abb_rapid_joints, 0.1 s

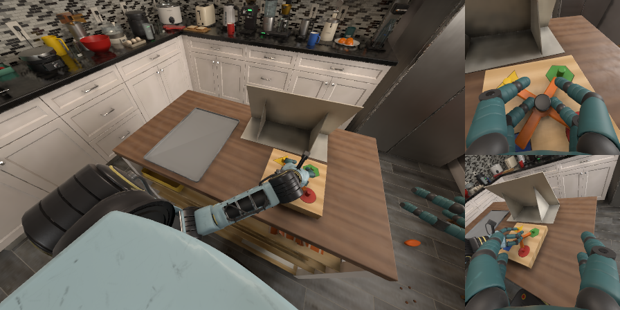R joints -15 60 26 133 -91 55 -87, 463 -240 1113, 64 60 -47, 53 -80 -29, 112, tips 19 -66 131, 19 66 131, -19 66 131, -19 -66 131. L joints 7 1 -38 112 -24 -72 124, 523 26 941, 80 -6 -59, -8 -100 0, 35, tips 19 26 131, 19 -26 131, -19 -19 132, -19 19 133. Torso joints 739. Base. Head 35 51. Camera 114 42 1433, 51 36 -78, 57 -82 0
T_ROB_R: MoveAbsJ [-15.3,59.7,25.7,133.0,-91.4,55.0,-87.4], vmax, fine, tool0;
T_ROB_R: g_MoveTo 111.7;
T_ROB_R: Set_thumb [18.6,-65.8,131.2];
T_ROB_R: Set_index [18.6,65.7,131.2];
T_ROB_R: Set_middle [-18.6,65.7,131.2];
T_ROB_R: Set_ring [-18.6,-65.7,131.2];
T_ROB_L: MoveAbsJ [7.3,0.8,-38.1,112.1,-24.2,-71.9,123.5], vmax, fine, tool0;
T_ROB_L: g_MoveTo 35.2;
T_ROB_L: Set_thumb [18.6,25.5,131.4];
T_ROB_L: Set_index [18.6,-25.9,131.1];
T_ROB_L: Set_middle [-18.6,-19.0,131.7];
T_ROB_L: Set_ring [-18.6,19.3,132.5];
Set_torso [738.8];
Set_base [0.0,0.0,0.0];
Set_head [35.1,51.0];

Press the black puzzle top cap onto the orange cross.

T_ROB_L: MoveAbsJ [7.5,0.6,-38.1,112.3,-24.1,-72.3,123.3], vmax, fine, tool0;
T_ROB_L: g_MoveTo 35.6;
T_ROB_L: Set_thumb [18.6,25.9,131.6];
T_ROB_L: Set_index [18.6,-25.1,131.9];
T_ROB_L: Set_middle [-18.6,-4.2,126.7];
T_ROB_L: Set_ring [-18.6,4.6,127.5];
